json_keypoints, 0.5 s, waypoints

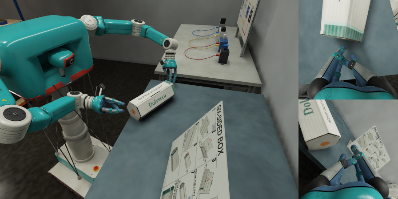R 467 -5 912, 91 39 -12, 41 -90 16, 0, tips 0 20 112, 18 0 131, 0 25 131, -18 0 131. L 536 371 871, 21 -44 -87, -80 -59 11, 0, tips 0 -20 113, 18 0 131, 0 -24 131, -18 0 131. Base. Camera 909 -472 1430, -42 68 -60, 86 51 -2
{"right": {"points": [357.9, -52.5, 927.1, 463.1, 3.8, 910.7, 471.3, -14.2, 913.8], "thumb": [0.0, 20.4, 111.8], "index": [18.1, 0.0, 130.9], "middle": [0.0, 24.6, 130.6], "ring": [-17.7, 0.0, 130.5]}, "left": {"points": [510.9, 424.4, 975.8, 528.1, 365.2, 872.3, 544.1, 377.0, 870.2], "thumb": [0.0, -19.9, 112.7], "index": [17.9, 0.0, 130.8], "middle": [0.0, -24.2, 130.7], "ring": [-17.9, 0.0, 130.7]}, "base": [0.0, 0.0, 0.000]}

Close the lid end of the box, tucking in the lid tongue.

{"right": {"points": [360.3, -125.9, 969.6, 465.4, -69.5, 953.2, 473.7, -87.4, 956.3], "thumb": [0.0, 22.1, 110.4], "index": [18.0, 0.0, 130.9], "middle": [0.0, 21.5, 130.2], "ring": [-17.7, 0.0, 130.3]}, "left": {"points": [495.5, 475.2, 1070.9, 512.6, 416.0, 967.4, 528.6, 427.7, 965.3], "thumb": [0.0, -20.9, 111.9], "index": [17.7, 0.0, 130.8], "middle": [0.0, -21.1, 130.1], "ring": [-18.7, 0.0, 130.7]}, "base": [0.1, 0.0, 0.000]}
